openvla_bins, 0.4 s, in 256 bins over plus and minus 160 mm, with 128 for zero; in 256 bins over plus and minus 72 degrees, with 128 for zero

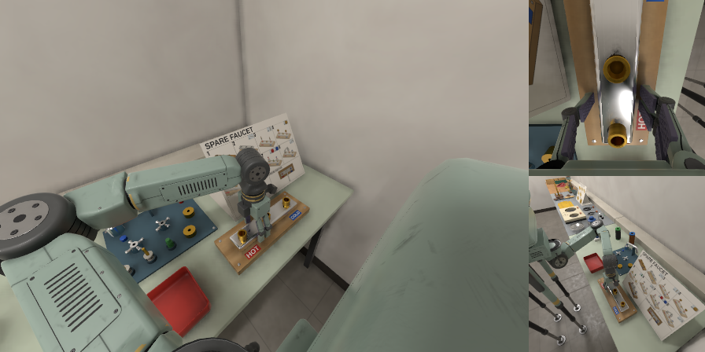R -29 167 577, 0 78 63, 67 46 -58, 71. Base. Camera 535, 0 -78 -63

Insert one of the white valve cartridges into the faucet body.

117 104 104 128 128 128 152 128 128 128
